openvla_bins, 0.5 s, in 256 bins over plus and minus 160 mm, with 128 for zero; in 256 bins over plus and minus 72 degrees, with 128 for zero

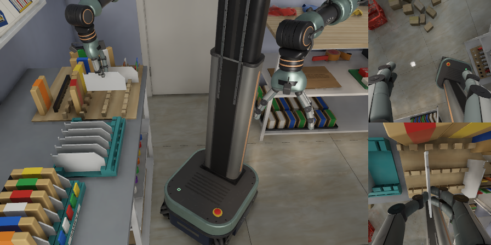R -319 -197 1115, 12 68 73, -6 -72 69, 0, tips 0 -9 145, 12 7 147, -12 8 146. L 285 -12 816, 4 89 46, -91 -16 38, 126, tips 0 75 145, 12 -74 147, -12 -74 147. Base. Camera 741, 0 -76 -65

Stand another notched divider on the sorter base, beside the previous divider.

114 198 61 128 127 129 0 128 128 128 128 128 128 128 128 128 128 129 128 128 128 128 255 128 128 128 128 128 128 128 128 128 128 128 128
